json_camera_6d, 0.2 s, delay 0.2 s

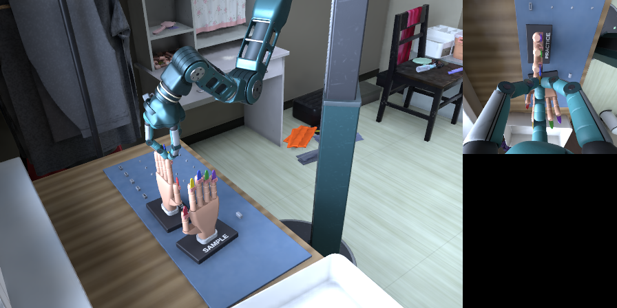R -157 -2 1046, 3 84 53, 99 -8 6, 1, tips 0 -10 152, 9 5 152, -5 3 151. Base. Camera 783, -4 -85 -53
{"arm": {"position": [-0.157, -0.002, 1.046], "rotation": [-0.097, -0.530, 0.842, 0.995, -0.080, 0.064], "gripper": 0.001, "thumb": [0.000, -0.010, 0.152], "index": [0.009, 0.005, 0.152], "middle": [-0.005, 0.003, 0.151]}, "base": [0.000, 0.000, 0.000]}

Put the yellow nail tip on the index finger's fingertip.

{"arm": {"position": [-0.155, -0.024, 1.033], "rotation": [-0.106, -0.529, 0.842, 0.994, -0.085, 0.072], "gripper": 0.009, "thumb": [0.000, -0.013, 0.152], "index": [0.012, 0.007, 0.152], "middle": [-0.011, 0.006, 0.151]}, "base": [0.000, 0.000, 0.000]}
